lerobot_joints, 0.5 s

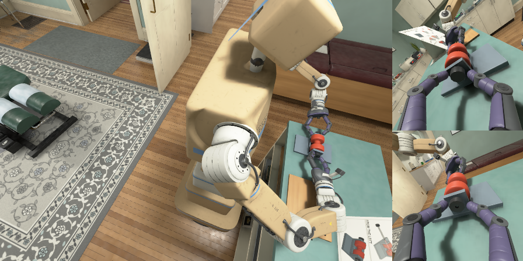R joints 50 13 -67 59 -42 33 140, 407 73 910, -7 98 -21, 92 -2 -40, 33, tips 0 -25 146, 0 24 146. L joints 42 48 -58 63 -54 55 67, 407 215 911, 11 -98 -17, -81 1 -58, 33, tips 0 26 146, 0 -24 147. Torso joints 532. Base. Camera 21 -482 1656, -19 53 -82, 93 37 2
{"right_j1.pos": 50.0, "right_j2.pos": 12.9, "right_j3.pos": -67.3, "right_j4.pos": 58.7, "right_j5.pos": -41.9, "right_j6.pos": 32.7, "right_j7.pos": 139.9, "right_grip.pos": 26, "right_thumb_x.pos": 0.0, "right_thumb_y.pos": -25.3, "right_thumb_z.pos": 145.8, "right_index_x.pos": 0.0, "right_index_y.pos": 24.1, "right_index_z.pos": 146.4, "left_j1.pos": 42.1, "left_j2.pos": 47.8, "left_j3.pos": -57.7, "left_j4.pos": 63.2, "left_j5.pos": -54.1, "left_j6.pos": 55.4, "left_j7.pos": 67.3, "left_grip.pos": 26, "left_thumb_x.pos": 0.0, "left_thumb_y.pos": 25.6, "left_thumb_z.pos": 145.7, "left_index_x.pos": 0.0, "left_index_y.pos": -24.3, "left_index_z.pos": 146.7, "t1.pos": 531.9, "forward.pos": 0.0, "left.pos": 0.0, "turn_left.pos": 0.0}

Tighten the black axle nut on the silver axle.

{"right_j1.pos": 43.7, "right_j2.pos": 22.4, "right_j3.pos": -77.8, "right_j4.pos": 80.6, "right_j5.pos": -11.8, "right_j6.pos": 17.7, "right_j7.pos": 90.1, "right_grip.pos": 29, "right_thumb_x.pos": 0.0, "right_thumb_y.pos": -26.3, "right_thumb_z.pos": 145.8, "right_index_x.pos": 0.0, "right_index_y.pos": 26.1, "right_index_z.pos": 146.4, "left_j1.pos": 66.5, "left_j2.pos": 29.4, "left_j3.pos": -106.4, "left_j4.pos": 30.3, "left_j5.pos": -56.5, "left_j6.pos": 91.0, "left_j7.pos": 119.8, "left_grip.pos": 29, "left_thumb_x.pos": 0.0, "left_thumb_y.pos": 26.3, "left_thumb_z.pos": 145.6, "left_index_x.pos": 0.0, "left_index_y.pos": -26.1, "left_index_z.pos": 146.7, "t1.pos": 531.8, "forward.pos": 0.0, "left.pos": 0.0, "turn_left.pos": 0.0}
